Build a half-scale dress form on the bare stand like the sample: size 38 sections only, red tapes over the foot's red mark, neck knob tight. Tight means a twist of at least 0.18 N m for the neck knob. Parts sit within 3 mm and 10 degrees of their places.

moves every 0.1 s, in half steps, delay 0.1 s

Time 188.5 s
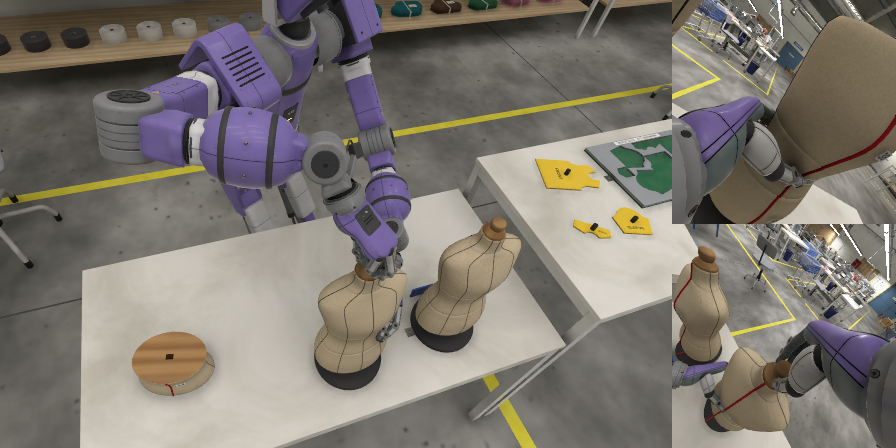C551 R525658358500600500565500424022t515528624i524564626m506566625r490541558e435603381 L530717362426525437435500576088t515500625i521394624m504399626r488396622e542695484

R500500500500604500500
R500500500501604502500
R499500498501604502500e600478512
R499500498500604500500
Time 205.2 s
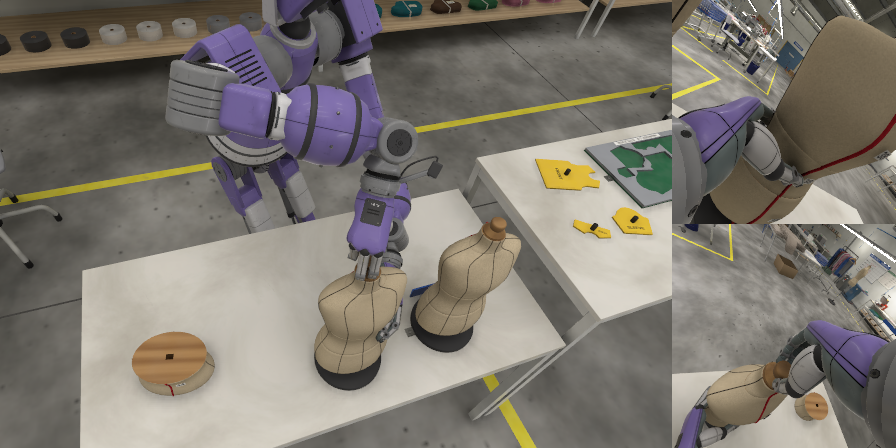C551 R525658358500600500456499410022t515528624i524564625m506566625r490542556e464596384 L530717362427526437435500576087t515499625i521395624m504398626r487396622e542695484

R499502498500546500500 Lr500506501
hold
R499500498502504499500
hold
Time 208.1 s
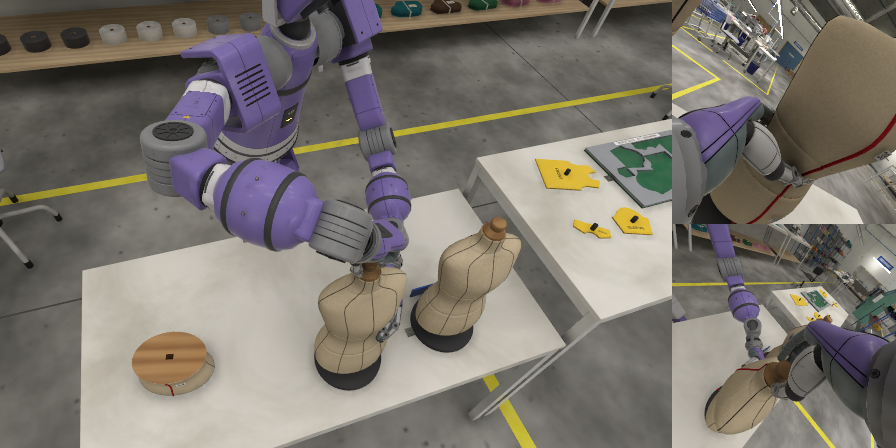C551 R525658358500600500574500567035t515521624i524572625m506571625r490540566e447616375 L530717362426526437435500576087t515499625i521396624m504398626r487396622e543695484

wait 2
Rt500504500i500496500m500495500
R502500499498502501500
Ri500496500
Rt500503500i500496500m500500501
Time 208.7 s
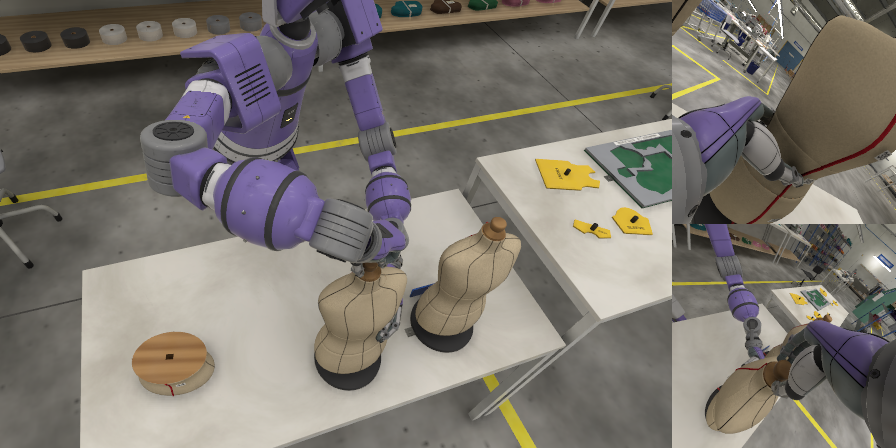C551 R526658358500600500575501566028t515525624i524568625m506568625r490540566e447616375 L530717362426526437435500576087t515499625i521396624m504398626r487396622e543695484

Rt500503500i500496500m500501500
R500502500500504500500i500496500
R500502500500516500500t500503500i500501500
R497500500500534500500i499499500m500497500
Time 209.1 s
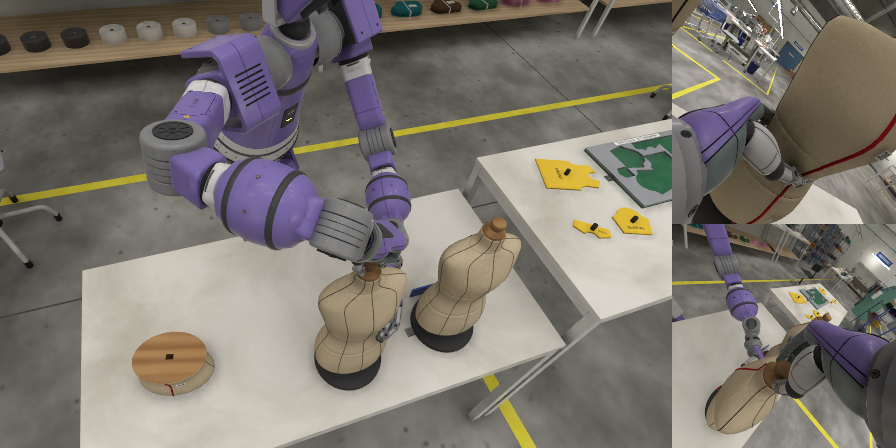C551 R526658358500600500578501562025t515527624i524566625m506568625r490540566e445616375 L530717362426526437435500576087t515499625i521396624m504398626r487396622e542695484

R499500498500564500500t501508498i499496499m500494498r500500498
R499500498500590500500t502513496i498492498m500491497r500500497e433498511
R497502500500596500500t502516495i499491497m499491496
R498500501499596498500t502516495r500500497
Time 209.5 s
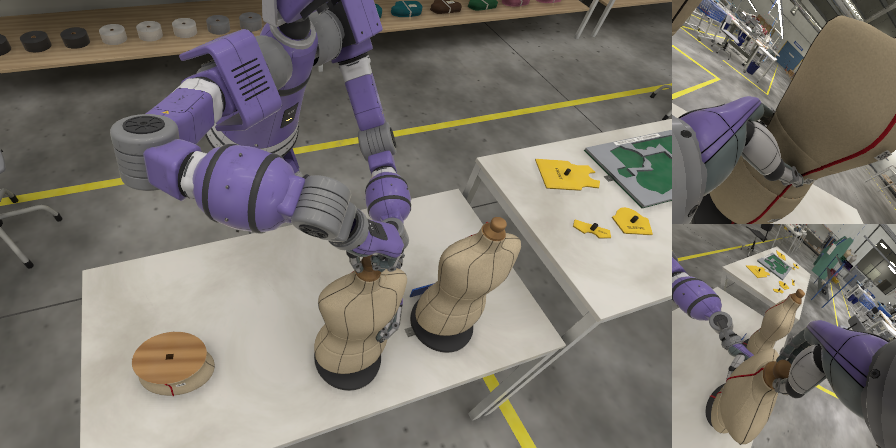C551 R526659358499600500600501509023t515528624i524565625m506567625r490540564e433615377 L530717362426526437435500576087t515499625i521396624m504398626r487396622e542695484

R498500501499592498500m499490497r500500497
R500500500500592500500m500491497
R500500500500592500500r500500497
R500500500498596501500
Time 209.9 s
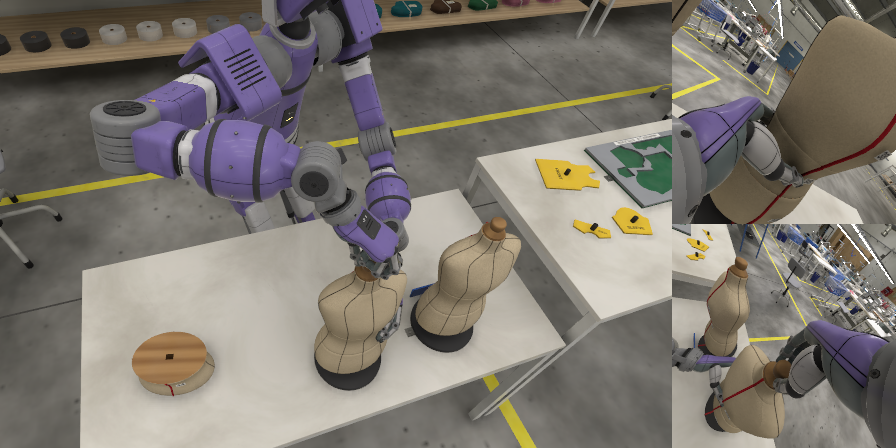C551 R525659358500600500583500444022t514528624i524565625m506567625r490540560e430609380 L530717362426526437435500576087t515499625i521396624m504398626r487396622e542695484

R500500500498598501500t503516495r500501497
R500500500498604501500e575450507
R500500500498604501500
R502500499500606503500r500501498
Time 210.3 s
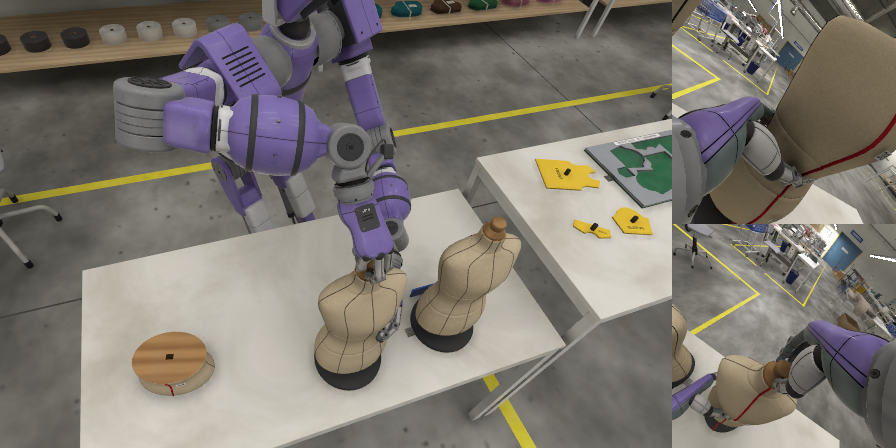C551 R525659358500600500524500403022t514528624i524564625m506566624r490541558e444599381 L530717362426526437435500576087t515499625i521396624m504398626r487396622e543695484

R502500499500606503500e605470515
R502500499498604501500
R502500499498596501500t504517495m500493498r500501499e587500512
R502500499500574500500
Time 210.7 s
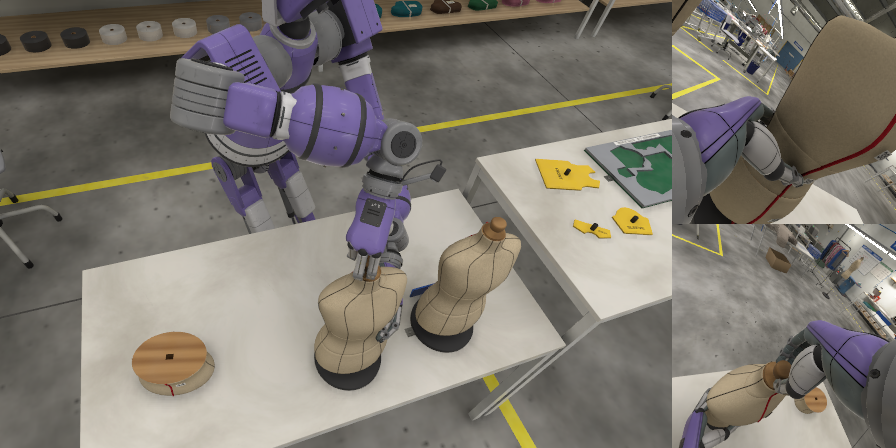C551 R525659358500600499451499413022t513528624i524564624m506566624r490542556e464595384 L530717362426526437435500576087t515499625i521395624m504398626r487396622e542695484

R499500498501548502500e541514502
R499500498501522502500
hold
hold
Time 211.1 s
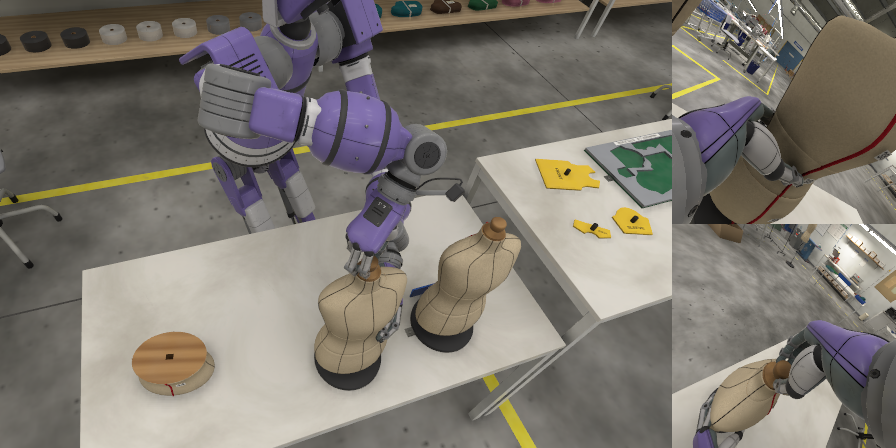C551 R525659358500600500433500425022t514528624i524564624m506566625r490543555e469596385 L530717362426526437435500576087t515499625i521396624m504398626r487396622e543695484

Rt503510498i499497499m500496499
R500500497500496500500t500501500i500499500m500499500
R500500497500480500500t500499500i500501500m500501500
R500500497500458500500t500499500i500502500m500502500
R499500498501432502500t500499500i500503500m500503500
